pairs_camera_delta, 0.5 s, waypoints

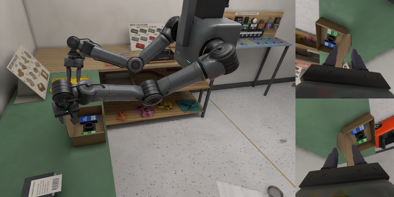R -432 -109 1136, -8 98 17, 100 9 -4, 44. L -350 87 860, -23 54 81, -89 23 -40, 44. Base. Camera 1632, 5 -82 -56

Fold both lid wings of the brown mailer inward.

R: position x=-9 y=+3 z=-3 rotation rx=+0.8 ry=-6.5 rz=-4.9 | L: position x=+1 y=+0 z=+0 rotation rx=-0.2 ry=-0.2 rz=+0.0 | base forward=+0 left=+0 turn_left=+0.0
